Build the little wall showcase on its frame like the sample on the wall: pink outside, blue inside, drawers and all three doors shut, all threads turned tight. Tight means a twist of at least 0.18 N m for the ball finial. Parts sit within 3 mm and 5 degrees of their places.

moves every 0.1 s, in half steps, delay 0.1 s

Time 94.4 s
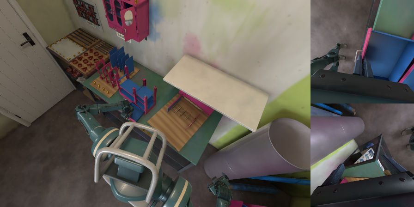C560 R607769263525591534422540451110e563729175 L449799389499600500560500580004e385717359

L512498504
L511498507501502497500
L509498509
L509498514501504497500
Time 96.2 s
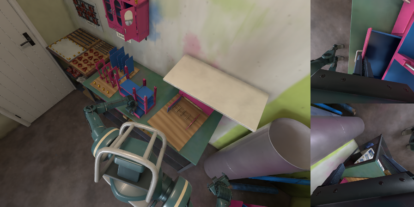C560 R607769263525591534422540451110e563729175 L458799403501600501567499574004e395725364

hold
L500500500500500500512
hold
hold
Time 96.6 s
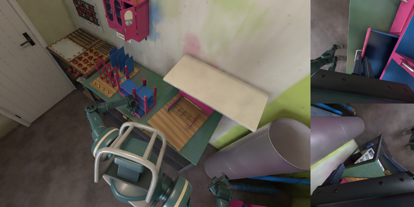C560 R607769263525591535422540451110e563729175 L458799403501600501567499575011e396726364

hold
L499498498
L499480498
L499462498502500499484
L501464491511500490500
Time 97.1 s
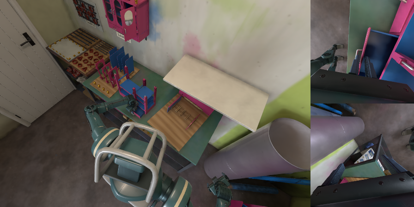C560 R607769263525591534422540451110e563729175 L458796403501600501567498574016e394724364

L499480479521500482500
L499492471527500478500
L503496470526500477500
L506504473526500477500
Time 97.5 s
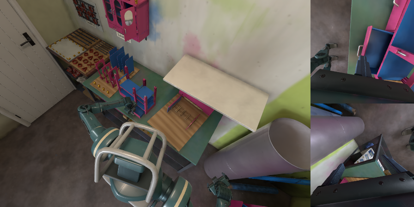C560 R607769263525591535422540451110e563729175 L458792399512598514566481573000e386717360

L507512477528500476500
L511524482528500476500
L515532487526500477500
L522532495522502478500
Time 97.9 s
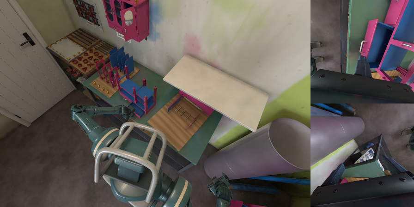C560 R607769263525591535422540451110e563729175 L460796394530588536559453566000e380712355

L527524506520502483500
L534514527511500490500
L542504545
L546500554
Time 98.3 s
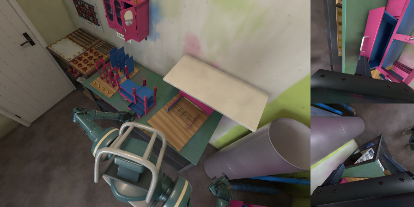C560 R607769263525591535422540451110e563729175 L466800396540580545554440559000e382720355

L542500549e534530520
R500500500 L529500537
L518498523
L508500510
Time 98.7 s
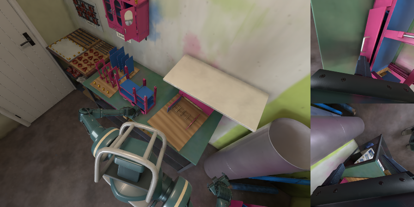C560 R607769263525591534422540451110e563729175 L474800405540580545554440559000e387724358

hold
hold
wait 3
L498500501
hold
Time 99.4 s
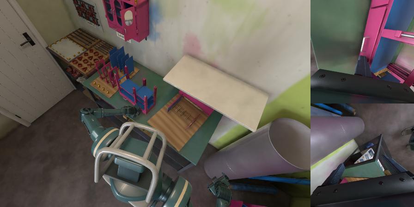C560 R607769263525591535422540451110e563729175 L475800406540580545554440559000e388725359

hold
hold
L486490484
L474478466503502501528
L482460451506510506500
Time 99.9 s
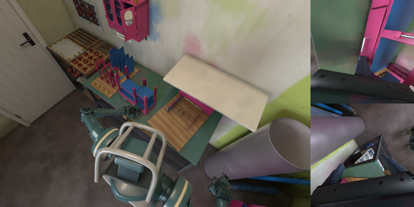C560 R607769263525591534422540451110e563729175 L474799405540580545554440559000e387723358

L499446448511518513500
L516442454515524518500
L530444463517528520500
L535446467517528520500
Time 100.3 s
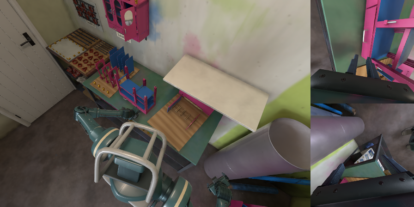C560 R607769263525591535422540451110e563729175 L473787394538580547568442545028e383716358

L536446469517528520500
L538446468517528520500
L539446470517528520500
L543448477517528520500
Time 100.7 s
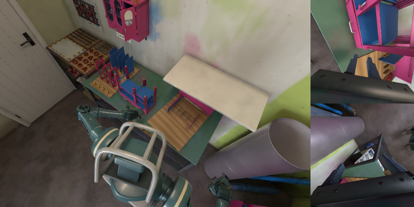C560 R607769263525591534422540451110e563729175 L481776387536579549583448522028e388720361

L549450484515530520500
L557454494513530519500
L567456505513530519500
L577462521511530520500
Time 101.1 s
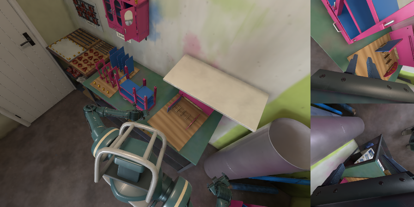C560 R607769263525591534422540451110e563729175 L491766384536579550591458500028e396724365

L584470531509530520500
L587480539507532521500
L586490543506532519500
L583500546506534517500
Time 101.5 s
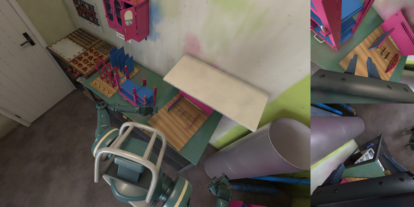C560 R607769263525591534422540451110e563729175 L511759392535581547593476473028e420728374

L581508547508534516500
L579516547507534515500
L580522549505534515500
L578524550505534515500
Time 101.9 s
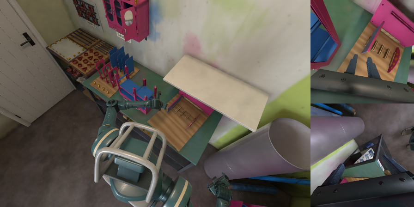C560 R607769263525591534422540451110e563729175 L528761402536584542586489450028e436726377

L578526550504534513500
L569536549506530511500
L559546544505522509500
L540548533504512505500
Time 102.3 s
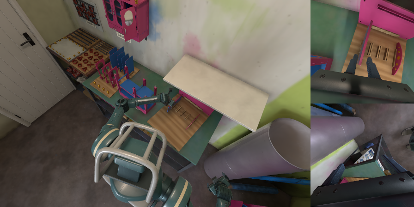C560 R607769263525591534422540451110e563729175 L544768412536586537572500431028e453724376

L523542524
L508528512
hold
hold
